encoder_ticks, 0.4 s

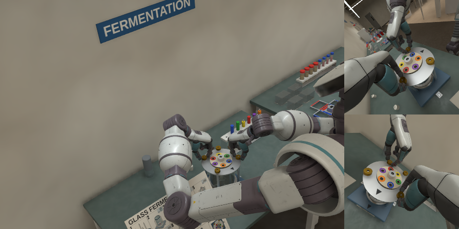R joints 51 36 -56 128 21 -94 60, 560 -39 209, 1 0 -100, 99 10 1, 10, tips 19 36 153, 24 79 154, 9 54 84. L joints 64 32 -50 86 91 -86 -64, 677 80 212, 0 -2 -100, 27 96 -2, 9, tips 20 -38 153, 23 -80 154, 9 -54 82. Torso joints 543. Base. Camera -386 929 1378, 70 -46 -55, -61 -78 -12
2628,2453,1406,3503,2289,982,2727,10,19,36,153,24,79,154,9,54,84,2781,2408,1483,3028,3079,1066,1323,9,20,-38,153,23,-80,154,9,-54,82,543,0,0,2048

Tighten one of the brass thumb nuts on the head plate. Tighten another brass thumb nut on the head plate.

2694,2551,1388,3451,2599,1271,2283,12,19,35,152,25,82,155,9,54,85,2702,2476,1512,3198,2839,1252,1822,9,20,-38,152,23,-82,153,9,-54,83,543,0,0,2048
